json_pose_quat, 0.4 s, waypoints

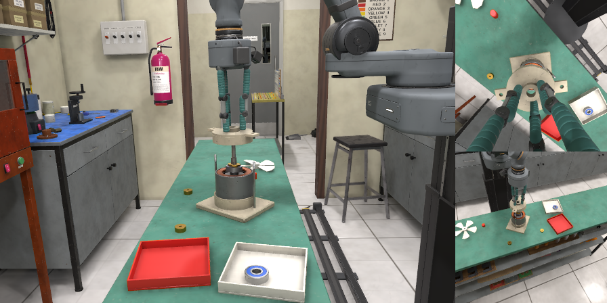R 495 3 1077, -1 0 -100, -100 5 1, 35. Base. Camera 458 898 1232, 5 -97 -24, -100 -5 -3
{"arm": {"position": [0.495, 0.003, 1.077], "rotation": [0.003, 0.688, -0.725, 0.000], "gripper": 0.035}, "base": [0.000, 0.000, 0.000]}

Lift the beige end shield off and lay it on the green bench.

{"arm": {"position": [0.515, -0.065, 1.090], "rotation": [0.003, 0.688, -0.726, -0.001], "gripper": 0.026}}
